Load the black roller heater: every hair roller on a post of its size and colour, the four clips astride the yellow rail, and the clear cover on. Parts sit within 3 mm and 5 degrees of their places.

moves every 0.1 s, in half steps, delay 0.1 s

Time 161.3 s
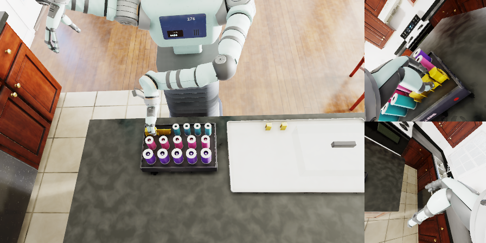C561 R392647407500600500442500419081t513490603i518589604m503590605e360643469 L445743371499598481500519598016t513476604i518447605m503447605e519685401

Li500497500m500497500
Lt500501500
L502480502e498484500
L502450502i500499500
L508436503t500501500
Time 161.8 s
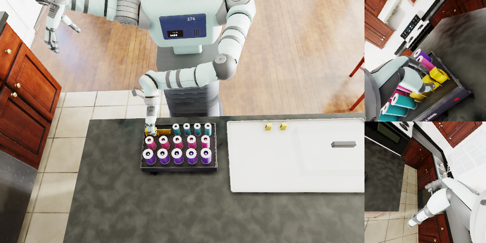C561 R392647407500600500442500419081t513490603i518589604m503590605e360643469 L445741371499598481500519598021t513478604i518444605m503443606e519684401

L518438503
L540452503t500503500i500498500m500498499
L572472504
L596488506498500500500m500498500
L606494507
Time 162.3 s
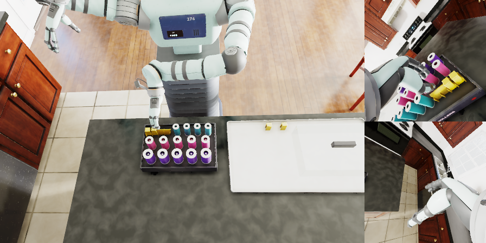C561 R392647408500600500442500419081t513490603i518589604m503590605e360643469 L454728372499598481500519598025t513480604i518442605m503442605e529675399

L608498508
L608500508498500498500
L608498508
L606498507
L608500508
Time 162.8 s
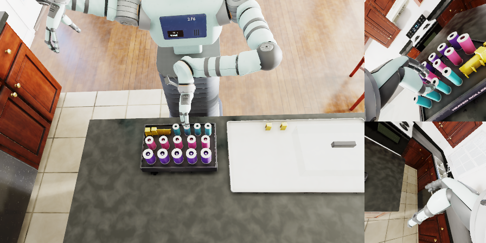C561 R392647407500600500442500419081t513490603i518589604m503590605e360643469 L483728373499598479501521598027t513480604i518441605m503441605e557672399

L608500508498500500500
L609500506e601496553
L609500506
L606498507498500498500
L606498507
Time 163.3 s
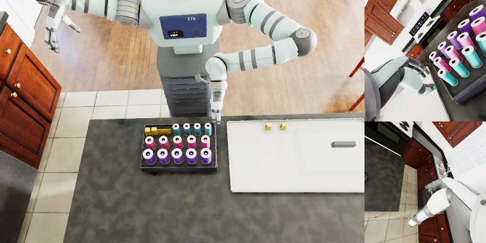C561 R392646407500600500442500419081t513490603i518589604m503590605e359643469 L513728374499597477501523597027t513480604i518441605m503441605e586671413

L606498507
L606498507498498500500
L604500507
L604502507498500500500
L600508506
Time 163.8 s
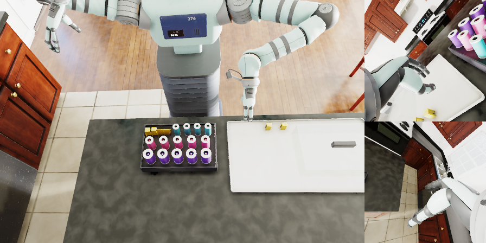C561 R393646408500600500442500419081t513490603i518589604m503590605e359643469 L543728375499597476501524597027t513480604i518441605m503441605e608669439

L594520506
L574534504498500500500
L546548504
L522556502
L508556501e499520480
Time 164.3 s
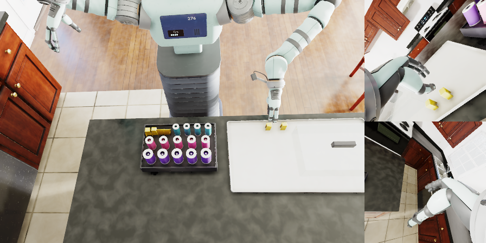C561 R393646408500600500442500419081t513490603i518589604m503590605e360643469 L565736376499597474502526597027t513480604i518441605m503441605e614667456

L500540502
L497516504
hold
L499496504
hold
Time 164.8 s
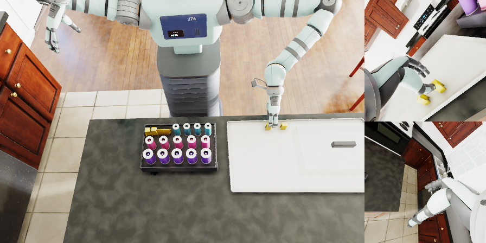C561 R393646407500600500442500419081t513490603i518589604m503590605e360643469 L566746376499597474502526597027t513480604i518441605m503441605e614671453

L500504502
L500518502
L500526502
L502528502498502500500
L500524502t500496500i500504500m500505500
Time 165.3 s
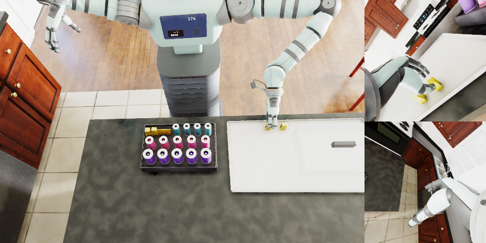C561 R393646407500600500442500419081t513490603i518589604m503590605e360643469 L566749376499597474502526597027t513480604i518441605m503441605e614673451

L500514502500500500500
L500504502t500496500i500505500m500505500
Lt500497500i500505500m500505500
L500498502t500497500i500505500m500504500
Lt500497500
